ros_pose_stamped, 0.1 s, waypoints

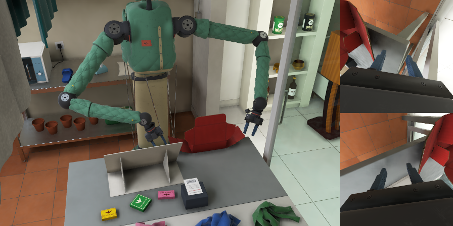R 620 -42 821, 32 42 -85, -8 91 41, 55. L 616 549 821, 34 -41 -85, 6 91 -41, 55. Base. Camera 2221 -292 2138, -82 16 -55, 20 98 -2
right_pose: {position: {x: 0.6205, y: -0.0420, z: 0.8206}, orientation: {x: -0.005, y: 0.962, z: 0.216, w: 0.168}}
right_gripper: {position: 0.0546}
left_pose: {position: {x: 0.6161, y: 0.5494, z: 0.8213}, orientation: {x: -0.005, y: 0.961, z: -0.214, w: 0.174}}
left_gripper: {position: 0.0546}
base: {forward: 0.0000, left: 0.0000, turn_left: 0.000}

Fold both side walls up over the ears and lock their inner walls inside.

right_pose: {position: {x: 0.6245, y: -0.0224, z: 0.8206}, orientation: {x: -0.004, y: 0.962, z: 0.217, w: 0.165}}
left_pose: {position: {x: 0.6219, y: 0.5278, z: 0.8213}, orientation: {x: -0.004, y: 0.963, z: -0.213, w: 0.167}}
left_gripper: {position: 0.0556}
